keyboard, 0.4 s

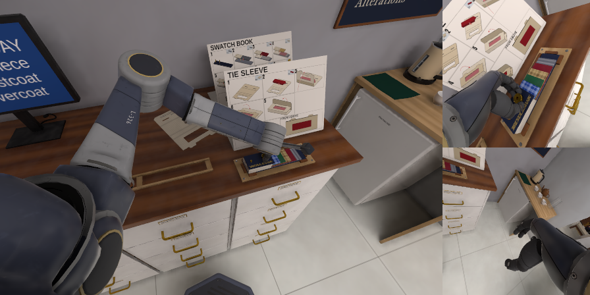R 499 366 -36, 0 100 0, 51 0 86, 63, tips 15 8 124, 24 85 125, 6 86 125, -10 40 66, -21 39 60. L 158 545 415, -1 100 0, -27 0 -96, 18, tips 16 -31 124, 24 -63 125, 6 -64 125, -10 -41 57, -21 -41 52. Base. Head 21 50. Camera 605, 0 77 64, 100 0 0

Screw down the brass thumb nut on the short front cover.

R> x1 L> a1 r1 e27 x14 thumb 0 11 3 index 1 -5 1 middle 0 -4 1 little 0 -1 -1
